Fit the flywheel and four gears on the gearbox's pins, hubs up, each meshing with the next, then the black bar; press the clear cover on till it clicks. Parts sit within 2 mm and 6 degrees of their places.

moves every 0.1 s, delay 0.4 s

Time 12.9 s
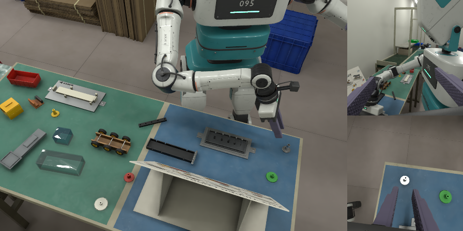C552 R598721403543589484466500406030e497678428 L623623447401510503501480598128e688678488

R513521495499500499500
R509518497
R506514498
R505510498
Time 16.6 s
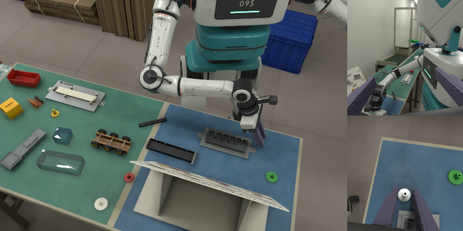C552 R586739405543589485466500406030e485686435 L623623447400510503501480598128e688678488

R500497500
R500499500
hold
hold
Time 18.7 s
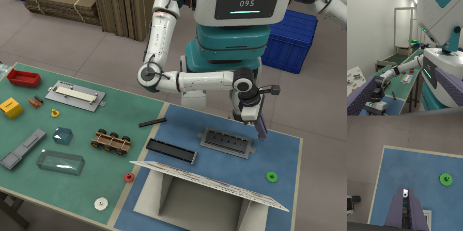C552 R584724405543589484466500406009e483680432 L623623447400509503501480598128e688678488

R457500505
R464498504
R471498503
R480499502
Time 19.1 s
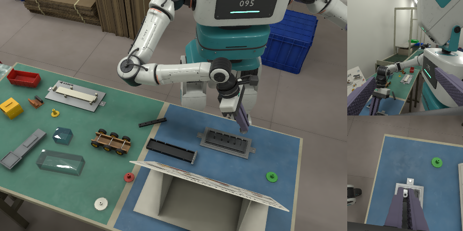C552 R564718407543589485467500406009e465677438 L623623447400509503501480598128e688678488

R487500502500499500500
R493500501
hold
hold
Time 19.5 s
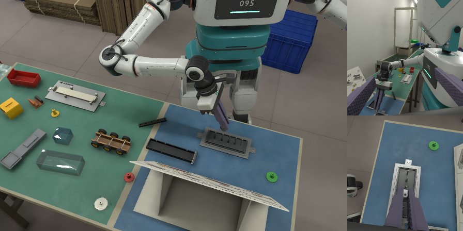C552 R548717409543589485467500406009e451674447 L623623447400509503501480598128e688678488

hold
R511503496
R523505492
R532507489
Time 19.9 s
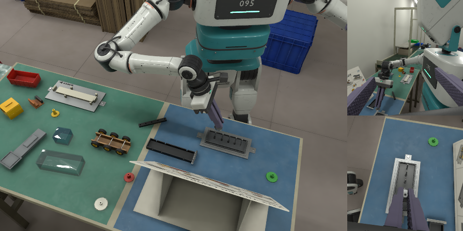C552 R544717410543589485468500405009e447673449 L623623447400509503501480598128e688678488

R535508488
R533508489
R528507490
R520506493
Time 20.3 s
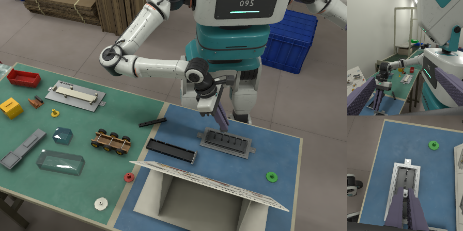C552 R551719408543589486468501405009e452674446 L623623447401510503501480598128e688678488

R512505496
R505506498
R502506499
R501506500
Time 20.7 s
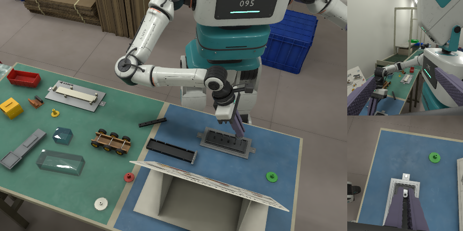C552 R564722403543589486468500405009e465678438 L623623447401510503501480598128e688678488

R500506500
R500510500
R499513500
R500515500
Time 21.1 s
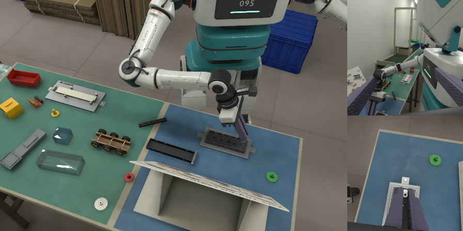C552 R567725402543589485468500405009e468680437 L623623447401510503501480598128e688678488

R500516500
R500515501
R500511500
R499507500
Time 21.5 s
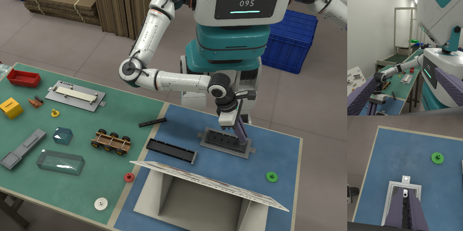C552 R566729402543589485468500405009e468681438 L623623447400510503501480598128e688678488

hold
hold
R500502500501500501521
hold
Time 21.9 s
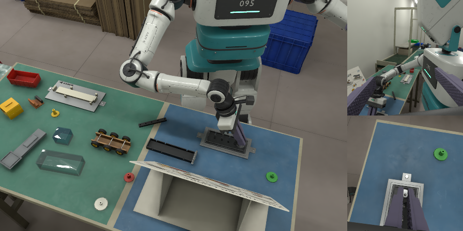C552 R567735402543589485468500405009e468684440 L623623447400510503501480598128e688678488

hold
R499502500500500500500
hold
R500500500
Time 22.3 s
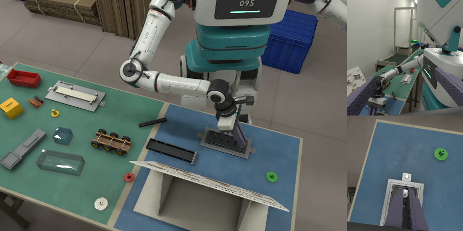C552 R567735402543589486468500405009e468684440 L623623447400510503501480598128e688678488

hold
hold
R500487500
R498474500500501500500
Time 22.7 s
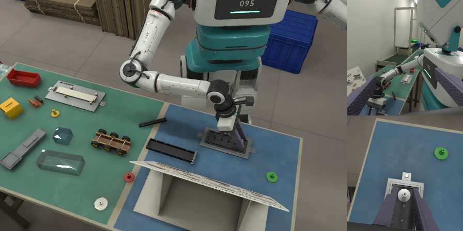C552 R566736402543589486468500405030e468684440 L623623447400509503501480598128e688678488

R486470498500505500500
R472473498500509500500
R459482497500512500500
R450492497500515500500
R446499498501516500500
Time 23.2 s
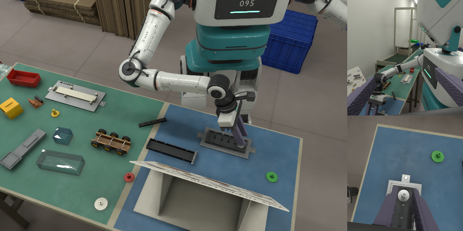C552 R565728402543589485466500406030e468682439 L623623447400509503501480598128e688678488

R446500498500516500500
R446501500500517501500
R446501501500517501500
R445500502501517500500
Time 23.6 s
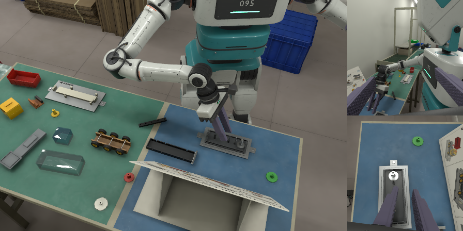C552 R546722401539589476448500414030e455677445 L623623447400509503501480598128e688678488

R445500504500517500500
R446500505500516501500
R446500506500516501500
R446500508500517500500
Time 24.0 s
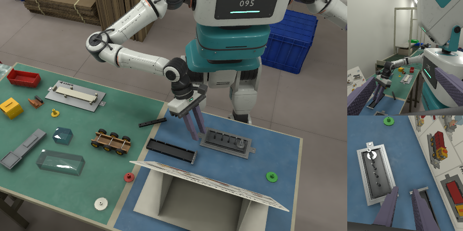C552 R523722401532589467428500430030e439671459 L623623447400509503501480598128e688678488

R446501510501517500500
R446500511501516500500
R446500512500516500500
R447500513500517501500
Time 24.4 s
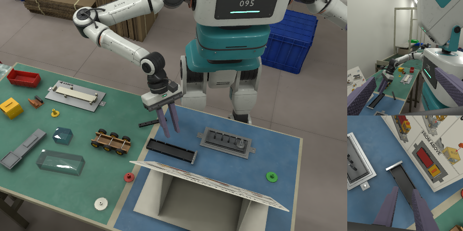C552 R498722403522589460413500451030e427658476 L623623447400509503501480598128e688678488

R447500515500517501500e503466528
R447500516500517500500
R448500517500517500500
R448501519501517501500
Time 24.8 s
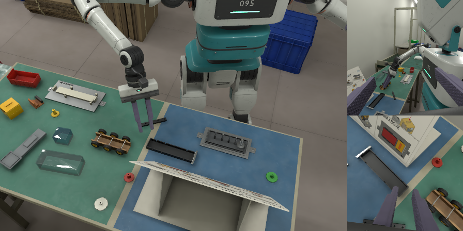C552 R475722408512589456403500474030e423638492 L623623447400509503501480598128e688678488

R448500520501517501500
R449500522501517500500
R450500523500516500500
R450499524500516501500
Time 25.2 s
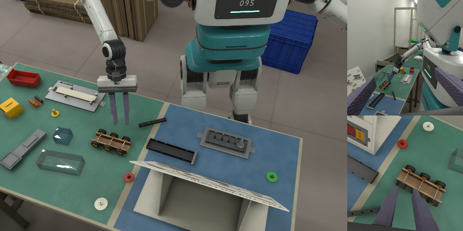C552 R452722415500589455400500500030e425624503 L623623447400510503501480598128e688678488

R451499525500517501500
R451500526500517500500
R452500528501517500500
R454499529501516500500
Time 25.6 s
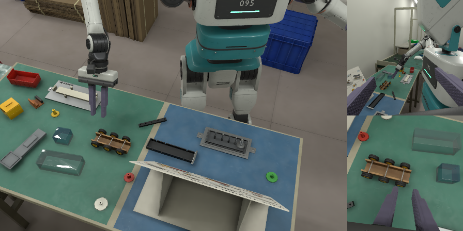C552 R430722425489589456403500525030e429615511 L623623447400509503501480598128e688678488

R457499528500516500500
R462499525500514501500
R468500521501511501500
R476500516501509500500
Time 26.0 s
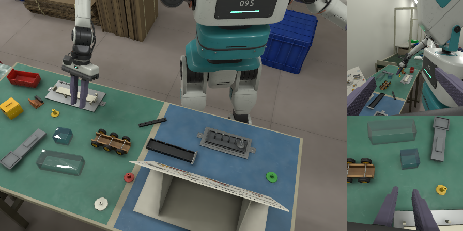C552 R408722436479590461413500549030e433610516 L623623447400509503501480598128e688678488

R483500512500507500500
R490500507
hold
hold
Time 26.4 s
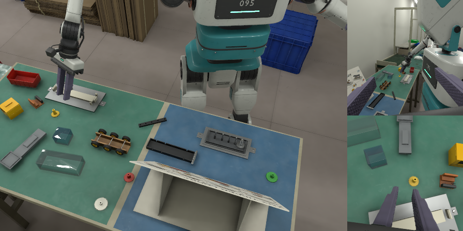C552 R393722447471590466424500565030e434608517 L623623447400509503501480598128e688678488

hold
R495506494500501500500
R490513488500502500500
R487520485501502500500
R486523486500503500500
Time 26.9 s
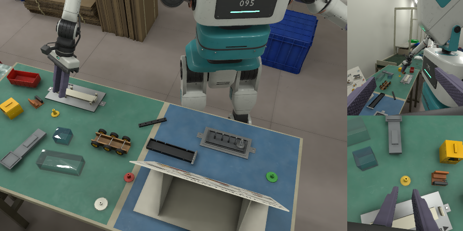C552 R389722449470590467427500568030e434608518 L623623447400510503501480598128e688678488

R488524488
R491522491500501501500
R493518494
R495513496
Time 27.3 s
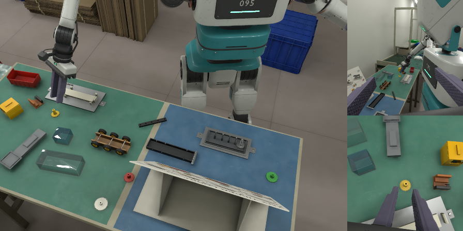C552 R386727445469590468428500569030e431613513 L623623447400510503501480598128e688678488

R497506498
R499502499
hold
hold
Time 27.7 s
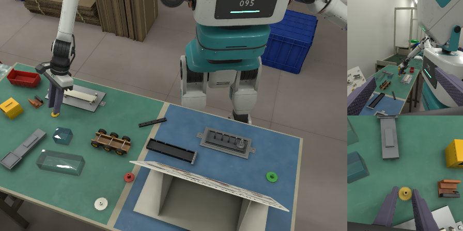C552 R382736441468590469430500571030e427621507 L623623447400510503501480598128e688678488

R500499500500500500470
hold
R500500500
hold
hold
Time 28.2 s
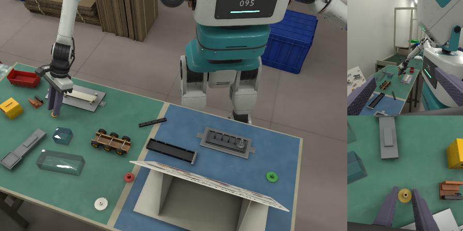C552 R381738440468590469430499571030e426622506 L623623447400510503501480598128e688678488

hold
hold
hold
R500487500
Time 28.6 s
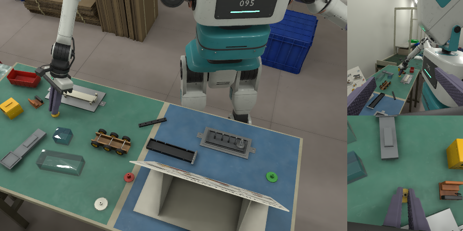C552 R381738440468590469430499571009e426622506 L623623447400510503501480598128e688678488

R501473499
R506463497500498500500
R513462492500495500500
R526470483500490499500
R539481476500485499500e504495508
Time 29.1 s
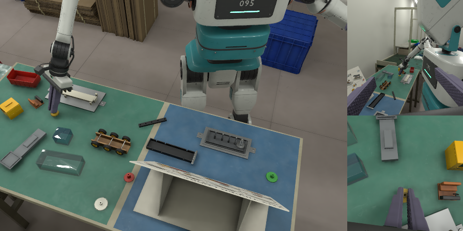C552 R380734440468589469430499571009e426621507 L623623447401510503501480598128e688678488

R546491473500483500500e501500503
R548497473500482500500
R549500474500482500500
R550501475500482499500
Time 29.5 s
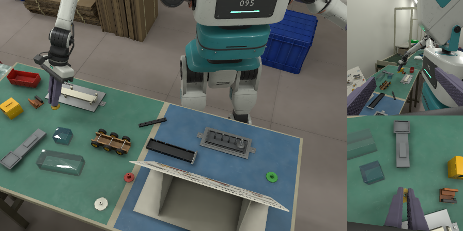C552 R389720435472590466422500563009e430613512 L623623447400510503501480598128e688678488

R551501477500482499500
R551500478500482500500
R552500479500482500500
R552501481500482499500
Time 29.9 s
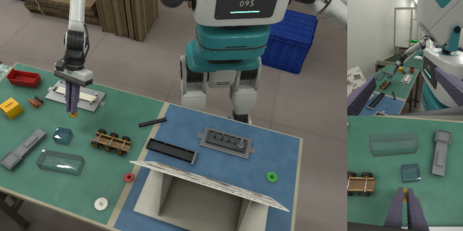C552 R410719423481590460408499540009e430614512 L623623447400510503501480598128e688678488

R553501483500482499500
R553500484500482499500
R554500485500482500500
R554500487499482500500
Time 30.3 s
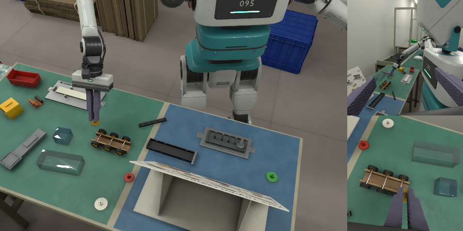C552 R433719414493590457401499514009e428618507 L623623447400510503501480598128e688678488

R554500489499482499500
R554500490500482499500
R555500491500482500500
R555500492500482500500
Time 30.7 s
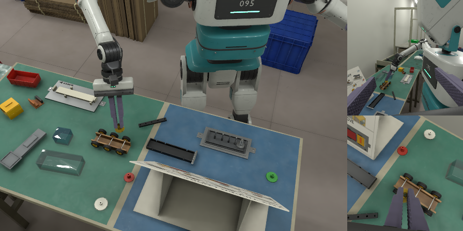C552 R457719407505590456401499486009e425626500 L623623447401510503501480598128e688678488

R555501494500482499500
R555502496500482499500e510540468
R555502498500482500500e514536465
R555502499500482500500
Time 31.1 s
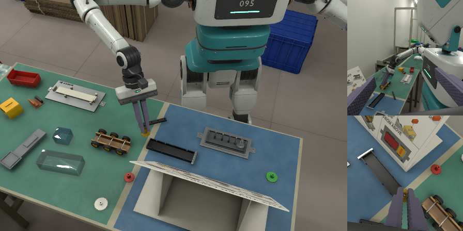C552 R480719403517590459408499460009e423640490 L623623447401510503501480598128e688678488

R554503500500482500500
R554503502500483499500
R555503504500483499500
R554503505500483500500
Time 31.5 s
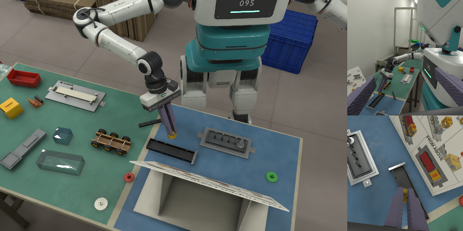C552 R505719402528590466423499436009e428658476 L623623447401510503501480598128e688678488

R551502506500483500500
R547501506499484500500
R539501506499487500500
R531501506500490499500
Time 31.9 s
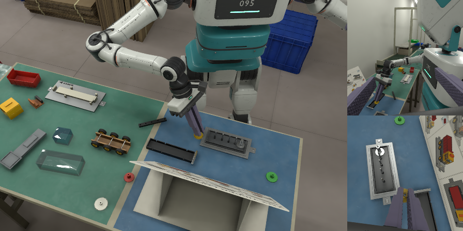C552 R529721403536590475442500418009e439671460 L623623447401510503501480598128e688678488

R523500504500493499500
R515500503500495500500
R507500501
hold
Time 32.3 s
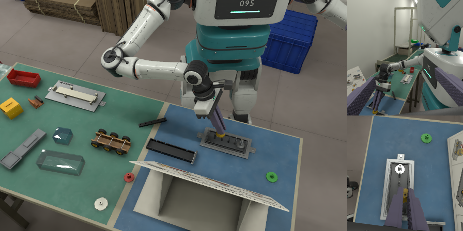C552 R548721406540590482462499408009e452678448 L623623447401510503501480598128e688678488

R500500500
hold
R501500500
R508500497
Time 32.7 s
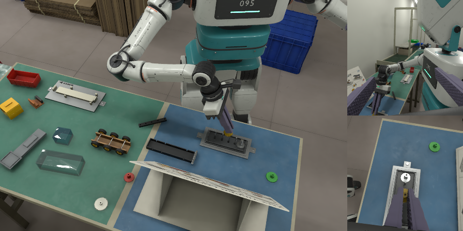C552 R553721407542590485467499405009e458679444 L623623447400510503501480598128e688678488

R515501495
R517502494
R515503495
R509504497
R505505498
R502506499
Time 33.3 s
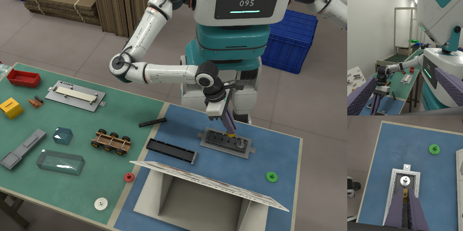C552 R557722406542590485467500405009e461680442 L623623447400510503501480598128e688678488

R501506500
R500506500
R500506500
R500508500
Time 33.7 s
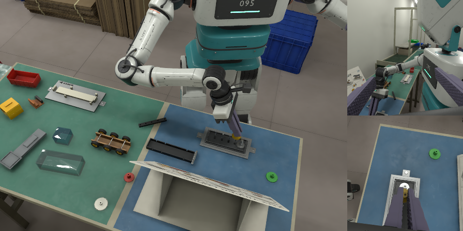C552 R561723404542590485467499406009e465681440 L623623447400510503501480598128e688678488

R500511500
R500513500
R499514500
R499513500
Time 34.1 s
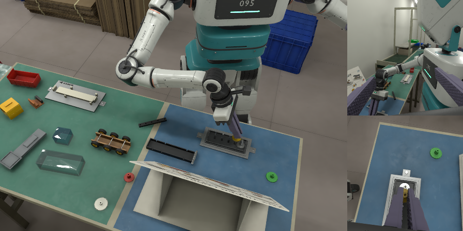C552 R561726404542590485467499406009e465682441 L623623447400510503501480598128e688678488

R500510500
R500506500
hold
hold
